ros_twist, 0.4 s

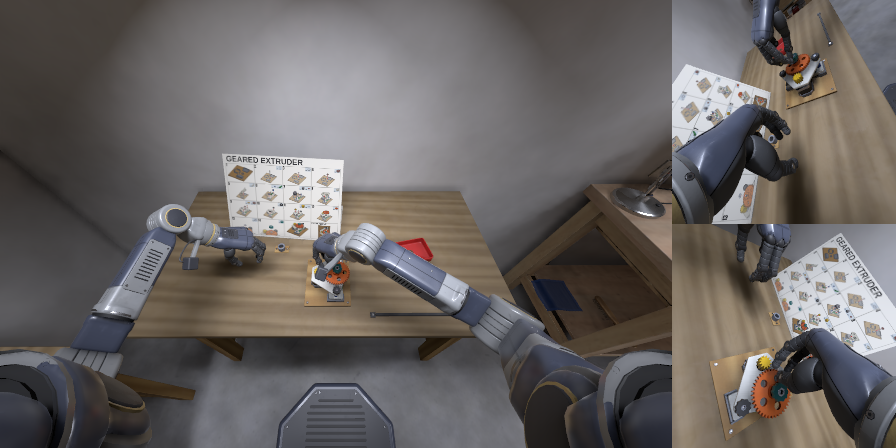R 467 29 123, 1 1 -100, 73 69 1, 0, tips 12 41 124, 27 52 123, 3 54 123, -10 42 60, -22 40 55. L 477 259 127, 0 0 -100, -35 94 0, 39, tips 15 -20 124, 24 -74 125, 6 -73 125, -10 -40 66, -22 -39 60. Base. Head 0 50. Camera 111 1 733, 64 0 -77, 0 -100 0

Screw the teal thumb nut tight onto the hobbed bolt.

right_twist: {linear: {x: 0.000, y: -0.004, z: 0.001}, angular: {x: 0.00, y: 0.00, z: 0.10}}
right_gripper: {position: 0.000}
right_thumb: {thumb_x: 0.011, thumb_y: 0.051, thumb_z: -0.037}
right_index: {index_x: -0.009, index_y: -0.022, index_z: -0.011}
right_middle: {middle_x: 0.001, middle_y: -0.021, middle_z: -0.015}
right_ring: {ring_x: 0.000, ring_y: -0.002, ring_z: -0.002}
right_little: {little_x: -0.001, little_y: -0.001, little_z: -0.003}
left_twist: {linear: {x: 0.000, y: 0.000, z: 0.000}, angular: {x: 0.00, y: 0.00, z: 0.00}}
left_gripper: {position: 0.039}
left_thumb: {thumb_x: 0.000, thumb_y: 0.000, thumb_z: 0.000}
left_index: {index_x: 0.000, index_y: 0.000, index_z: 0.000}
left_middle: {middle_x: 0.000, middle_y: 0.000, middle_z: 0.000}
left_ring: {ring_x: 0.000, ring_y: 0.000, ring_z: 0.000}
left_little: {little_x: 0.000, little_y: 0.000, little_z: 0.000}
cmd_vel: {linear: {x: 0.000, y: 0.000}, angular: {z: 0.000}}
head: {pan: 0.00, tilt: 0.00}
